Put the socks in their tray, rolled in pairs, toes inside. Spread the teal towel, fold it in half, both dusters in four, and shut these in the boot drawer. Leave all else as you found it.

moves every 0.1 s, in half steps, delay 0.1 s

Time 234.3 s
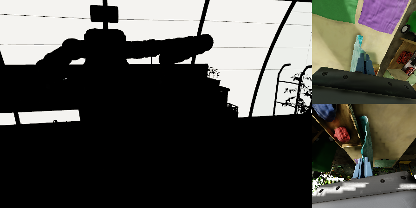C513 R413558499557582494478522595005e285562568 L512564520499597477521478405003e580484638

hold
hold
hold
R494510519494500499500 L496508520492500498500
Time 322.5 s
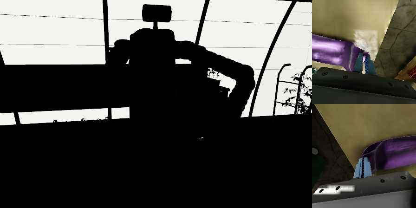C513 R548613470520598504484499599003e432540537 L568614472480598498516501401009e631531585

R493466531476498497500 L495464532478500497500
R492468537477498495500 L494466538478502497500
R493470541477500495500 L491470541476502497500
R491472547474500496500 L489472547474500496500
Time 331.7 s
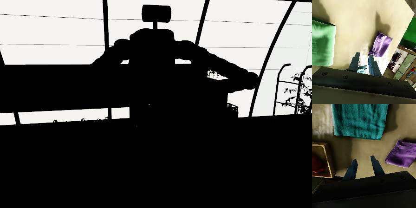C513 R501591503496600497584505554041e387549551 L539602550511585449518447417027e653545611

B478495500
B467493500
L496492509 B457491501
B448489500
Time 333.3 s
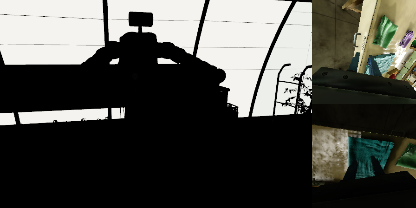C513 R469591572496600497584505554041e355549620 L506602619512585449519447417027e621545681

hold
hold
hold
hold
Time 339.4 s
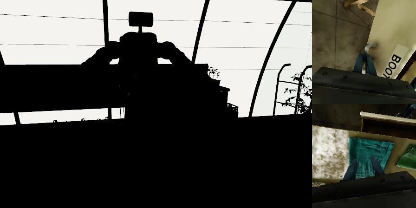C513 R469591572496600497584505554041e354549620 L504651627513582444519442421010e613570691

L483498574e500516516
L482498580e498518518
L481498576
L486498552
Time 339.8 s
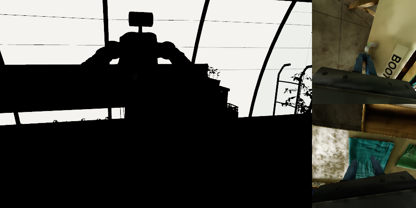C513 R469591572496600497584505554041e354549620 L501651641513582444519442421010e613573695

L492498525502502500500
hold
hold
R500498502 L494498515
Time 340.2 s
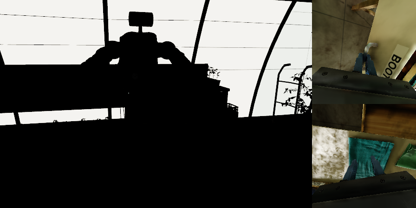C513 R469591572496600497584505554041e354549620 L500651647513582444519442420010e613575697

L492498525
L491498531
L491498531
L491498531
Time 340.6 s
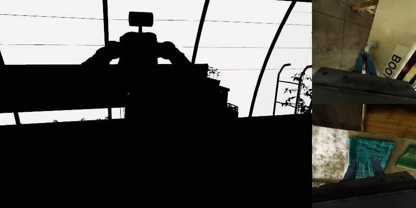C513 R469591572496600497584505554041e354549620 L499651650513582444519442420010e613577699

L491498531
L491498531e498502500
L491498531
L491498531
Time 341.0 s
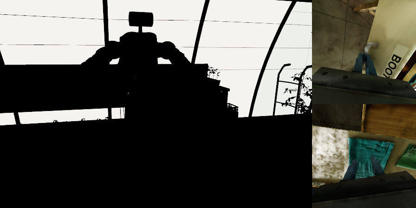C513 R469591572496600497584505554041e354549620 L498651655513582444519442421010e612578699

L490498533
L491498531
L491498531
L491498531
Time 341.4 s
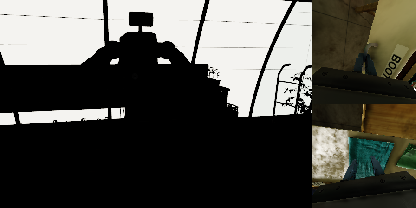C513 R469591572496600497584505554041e354549620 L497651660513582444519442421010e612580701

L491498531
L491498531
L491498529e497502497
L493498523
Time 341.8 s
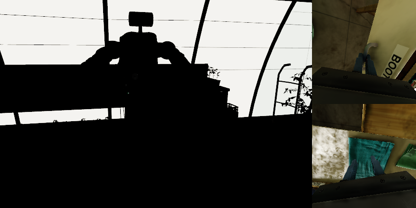C513 R469591572496600497584505554041e354549620 L496651665513582444519442421010e611581703

hold
hold
hold
L495498513
L494498519
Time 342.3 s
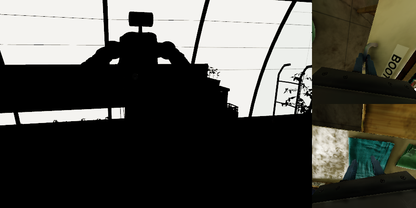C513 R469591572496600497584505554041e354549620 L496651666513582444519442420010e611581703

L493498523
L492498525
L492498525
L493498523
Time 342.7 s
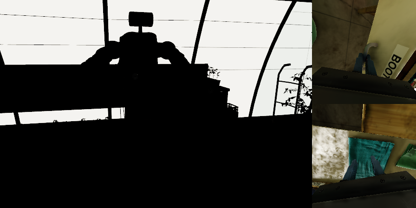C513 R469591572496600497584505554041e354549620 L495651669513582444519442420010e610583704

L493498521
L493498523
L493498523
L493498523
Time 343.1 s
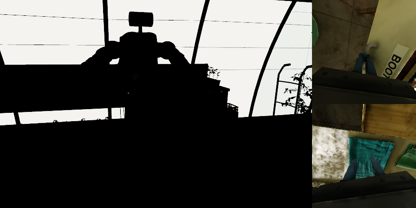C513 R469591572496600497584505554041e354549620 L494651673513582444519442421010e610584705

L493498523
L492498525
hold
hold
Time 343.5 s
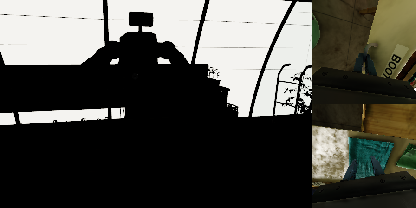C513 R469591572496600497584505554041e354549620 L493651676513582444519442421010e610585707

hold
L495498513502502500500
L493498521504502501500e499498494
L492498525506502501500
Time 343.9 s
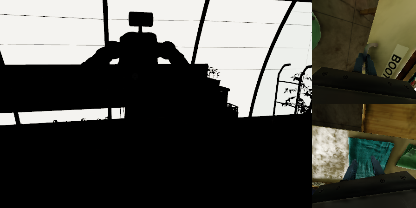C513 R469591572496600497584505554041e354549620 L493651677513582444519443420010e609586707

L493498523506502501500
hold
hold
L496498507
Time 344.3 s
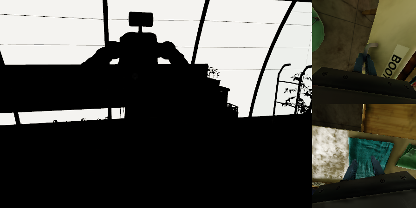C513 R469591572496600497584505554041e354549620 L493651679512583446519445419010e609586707

hold
L496498507502502500500
L495498513504502501500
L494498519506502501500
L492500525506502501500
L493500523506502501500
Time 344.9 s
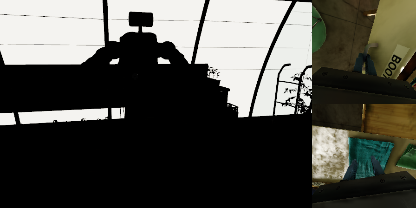C513 R469591572496600497584505554041e354549620 L492651681512584448519446418010e609586707

L494500519
hold
hold
hold
L495500513504502501500
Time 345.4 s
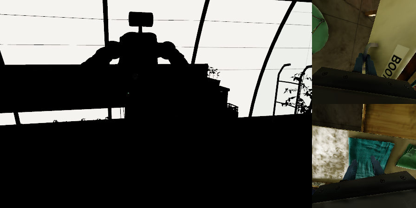C513 R469591572496600497584505554041e354549620 L492651683511585449519448417010e609587708

L494500519506502501500
L493500523508502500500
L493500523
L494500519504502501500
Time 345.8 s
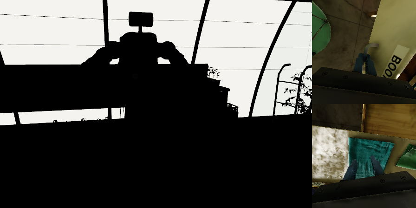C513 R469591572496600497584505554041e354549620 L491651686511587452520450415010e609588709

hold
hold
hold
L495500513504502501500
L494500519506502501500
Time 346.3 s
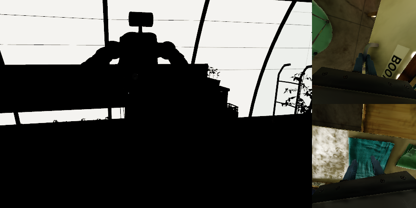C513 R469591572496600497584505554041e354549620 L491651687511587452520451415010e609588710

L493500523508502502500e497498495
L493500523e497498493
Le497498495
hold
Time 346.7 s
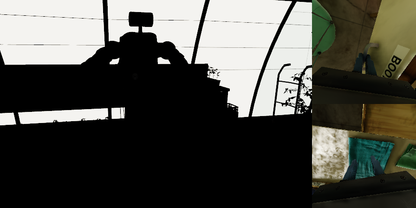C513 R469591572496600497584505554041e355549620 L490651690510588454520453414010e609588710

hold
L497500505504502499514
L499498504
L498486510
L497474514500500500500
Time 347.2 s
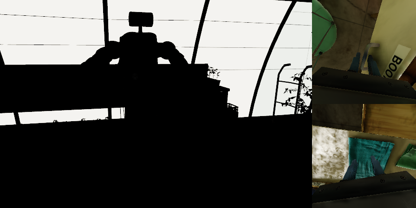C513 R469591572496600497584505554041e354549620 L490651690510589456520455413024e609588710

L496462519
L496456519
L491454512506502501500
L483456502512506503500
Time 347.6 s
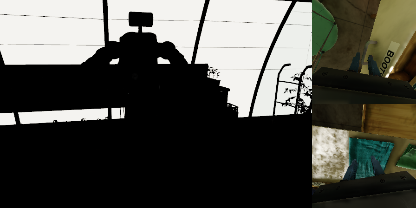C513 R469591572496600497584505554041e355549620 L489643694510590456520455413024e608589709

L470456495516506504500e484490462
L463456492516506502500
L458456488518506502500
L462458487516506504500
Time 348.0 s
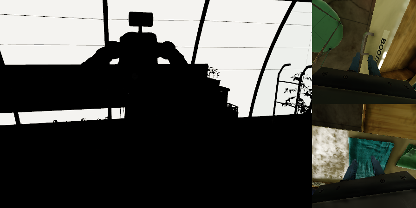C513 R469591572496600497584505554041e355549620 L484635693506593465517465408024e604588703

L468460489516506504500
L480468489516506502500
L495474478512510501500
L510478467506514501503
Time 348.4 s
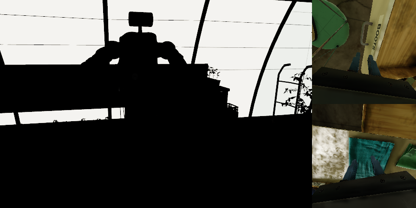C513 R469591572496600497584505554041e355549620 L477627690503597477513476404024e599588696

L518480447504514501500
L524484432504514501505e539440472
L529486418504516501500
L532484413504516501500
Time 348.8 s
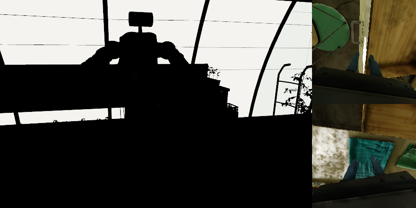C513 R469591572496600497584505554041e355549620 L480623679501598481503480402029e604580691

L535484411504514501500
L534482415504516499503
R501496504500502500500 L537478418504520499500
R501496504500504500503 L539474421502522500500
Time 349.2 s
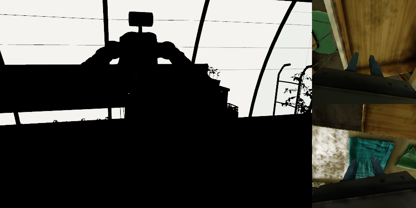C513 R469591572496600497584505554041e354549620 L488620658499599485490484402032e613564686

R501498504 L546472424500524500500
R503498505500504502500 L550470425500524500504
R505500507 L557466423500524500500
R505500507500504500500 L558464425500524500500
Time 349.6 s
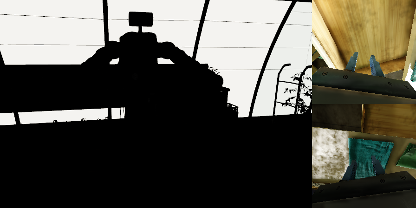C513 R469591573495600497585506552044e355549620 L498614641496599486473485405036e621552686

R504500509500504500500 L563462424498526500500e536438504
R504500509498504500500 L563462422500526500504e532442503
R506500510 L565462421500524500500e528448504
R506502510500504500500 L561466424500524500500e518458500
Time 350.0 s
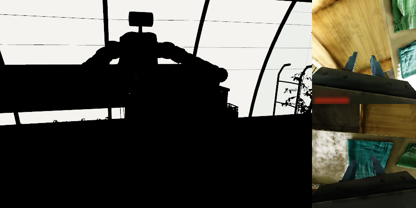C513 R470592574495600497587506550044e355550620 L509608626494599487457485411040e626542686

R508502510 L561466422500524500500e513460497
R508502510500504502503 L556470425500524500504
R508502510500504502500 L550474423500524500500
R508502510500504500500 L544480424500524500500
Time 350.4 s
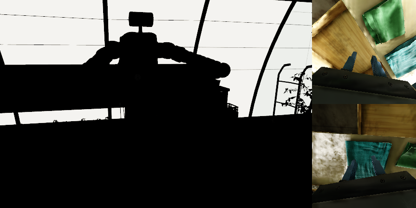C513 R472593576494600497588507548047e357551620 L522601610491599489442486420044e630533687

R508502508500504500500 L536482422498526500500
R508504508500504500500 L528488424498524498500
R508504508500506500500 L519494424500522498500
R508506508500506502500 L512496421500520498503e466492453
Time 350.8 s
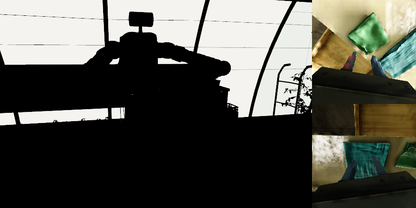C513 R474594577494600497589507544047e359553620 L531598591490599491427486433044e627529681

R511506507500508502500 L505500423500516498500
R515510507500508500500 L499500422498516498500
R516512510498508500500 L493502423498518500500
R518512510498508502500 L490502420498518500500
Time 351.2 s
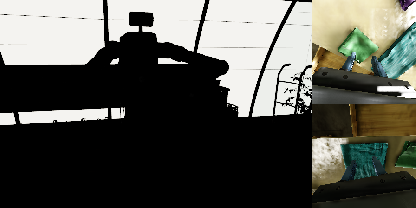C513 R477597578493600497592508539047e362555620 L532599574489599493419487443047e619528672

R521512509500508502500 L483506420500518498500
R523514509500508500500 L479508421500516498500
R524518510500508500500 L471510420498516498500e421506435
R526518512500508500500 L469512421498516498500e413508433
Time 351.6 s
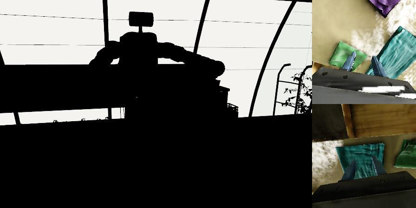C513 R482600580492600497594508534047e367557620 L529601556489599495412488454047e607529660

R528520513500508502500 L461512419498518498500e403512433
R528520511500508502500 L459516421500518500500e396512435
R530520511498508500500 L453518419498518500500
R530520511498508500500 L449522419498516498500
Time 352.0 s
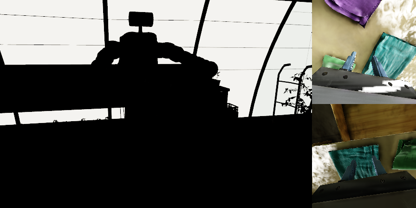C513 R487605582491600498595510529047e372560620 L522604541489599497407489465047e593529650

R532522511500508502500 L443524419498516498500
R530522511500508502500 L444524424498516498500
R519514508 L465516455498510500500
L487504487498504500500
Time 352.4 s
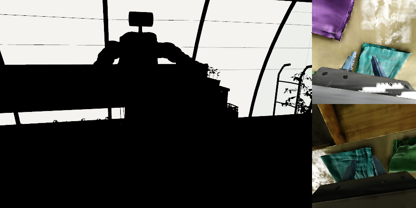C513 R494610584490599498597510522047e379564620 L509610521490599498403490477047e565531638

hold
hold
hold
hold
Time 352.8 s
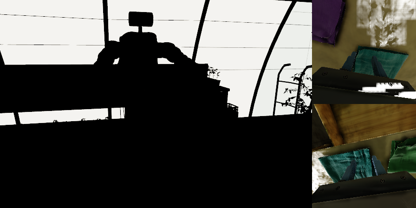C513 R494610584490599498597510522047e379564620 L509610521490599498403490478047e565531638

hold
R500498502
hold
hold
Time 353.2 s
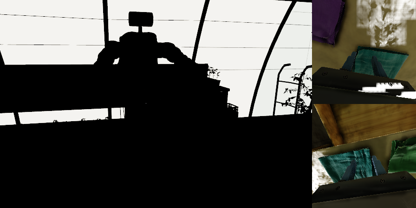C513 R494611584490599498597510522047e379564620 L509611521490599498403490478047e565532638

hold
R500514502500502500500 L499512512
R500532502 L497530522
R499538504 L497536524
R500528502e508508502 L498528516
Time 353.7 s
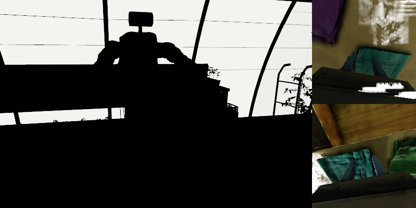C513 R494615584490599498597510522047e379566622 L508615523490599498403490478047e566535639

R500522502e506504501 L502520509e469512493
R500518502 L501518506
R502514502 L502512502
R502512502 L501514504
